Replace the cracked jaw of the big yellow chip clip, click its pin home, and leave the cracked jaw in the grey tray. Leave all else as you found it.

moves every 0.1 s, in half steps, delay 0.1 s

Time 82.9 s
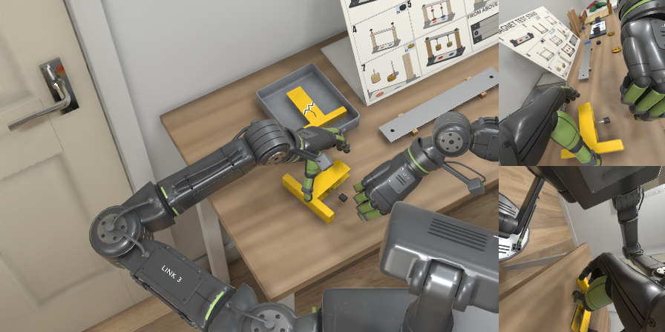C556 R544817431460587527435494424012t515528624i516567625m506543574r490540566l479539559e646775420 L519815455518598493456502410096t515520619i521387620m504387621r488387618l472389597e430785406

R562496434 L508490494504446515500
R554502443 L509494492503444516500
R540506457 L509498492503446516500
R526510469 L509504492500446516500
R513508481 L508506494500446516500e569476552
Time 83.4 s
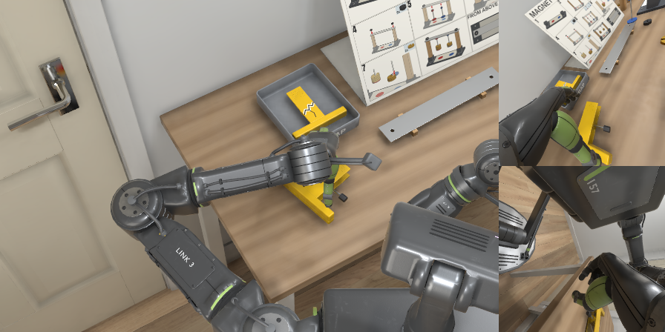C556 R555818420460587527435494424012t515528624i516567625m506543574r490540566l479539559e659776409 L521815453507600501500501400096t515520619i521387620m504387621r488387618l472389597e442780418

Re505496493 L506508495497446515500e575460547
L506506495494446515500e574440537
L507506496494446515500e575428529
L505506496494448515500e573432520
L503506497494454512500e563442511
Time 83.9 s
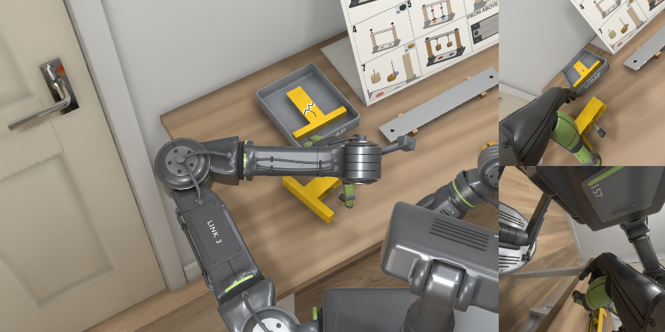C556 R556818419460588527435494424012t515528624i516567625m506543574r490540566l479539559e659776408 L522817453494600497548500412096t515520619i521387620m504387621r488387618l472389597e461765427

L503504497494464508500e551454505
L503502497497476505500
L500502497497486503500e520488502
L499500498498494501500
hold
